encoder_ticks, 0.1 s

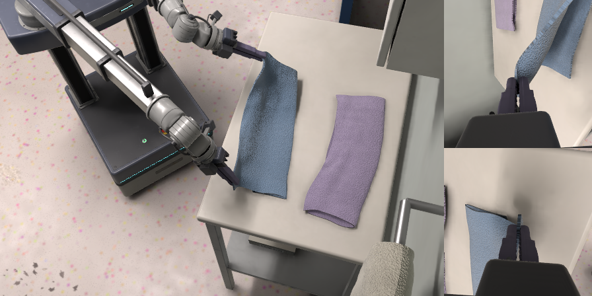R joints -12 167 171 14 -67 53, 851 54 859, 33 30 -90, -61 -65 -44, 3. L joints -3 14 17 -54 -66 -16, 590 314 946, 46 71 -53, -28 -45 -85, 3. Torso joints 584. Camera 1419 -190 2105, -47 19 -86, 51 86 -9
1912,167,171,2207,1282,2649,3,2009,14,17,1429,1303,1868,3,584

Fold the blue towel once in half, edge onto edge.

1935,148,153,2281,1363,2607,0,1983,13,15,1362,1286,1908,0,582
